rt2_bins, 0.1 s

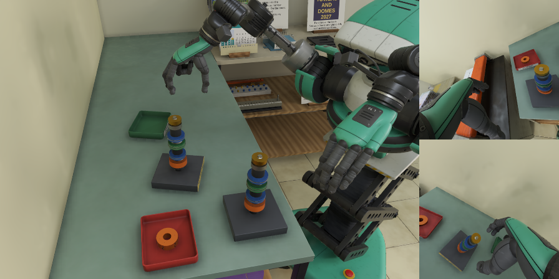R 599 -248 299, 1 1 -100, 81 -59 0, 69, tips 14 5 125, 24 89 125, 7 89 125, -10 41 66, -22 39 59. L 530 172 281, 0 0 -100, -100 0 0, 96, tips 15 12 123, 21 -106 124, 4 -106 125, -13 -107 122, -28 -104 102. Base. Camera 1006 396 691, -48 -65 -59, -80 60 -1

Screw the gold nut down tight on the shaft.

0 123 130 132 128 128 128 70 128 128 128 128 128 128 128 128 128 128 128 128 128 128 128 128 128 128 128 128 128 0 128 128 128 128 128 128 128 128 128 128 128 128 128 128 128 128 128 128
